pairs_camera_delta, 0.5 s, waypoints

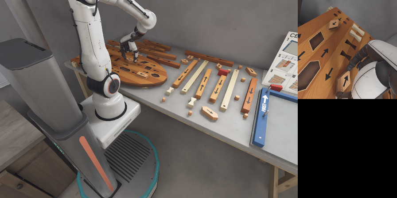R -132 -280 1004, 1 72 69, -84 -37 39, 42, tips 21 23 177, 21 108 178, 9 63 89, -15 61 79, -31 59 72. Base. Camera 1409, -1 -73 -69

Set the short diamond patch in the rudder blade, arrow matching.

position x=+0 y=+4 z=+4 grip=-15 thumb thumb_x=+0 thumb_y=+14 thumb_z=-1 index index_x=+1 index_y=-15 index_z=-2 middle middle_x=+0 middle_y=+0 middle_z=+0 ring ring_x=+0 ring_y=+1 ring_z=+0 little little_x=+1 little_y=-1 little_z=+1 | base forward=+0 left=+0 turn_left=+0.0
